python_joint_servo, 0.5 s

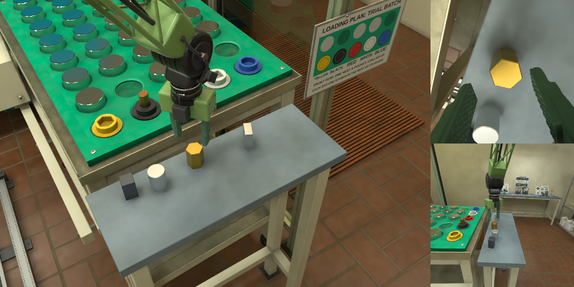R joints 4 33 111 0 36 -15, 779 -43 85, 0 1 -100, 20 -98 0, 58. Torso joints 625. Base. Camera 265 -464 755, 57 39 -72, 54 -84 -4
arm.servo_j([0.061, 0.570, 1.941, 0.008, 0.628, -0.267])
arm.gripper.move(0.058)
torso.move(0.625)
base.move(0.000, 0.000, 0.000)

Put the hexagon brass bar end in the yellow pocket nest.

arm.servo_j([0.067, 0.575, 1.948, -0.006, 0.613, -0.283])
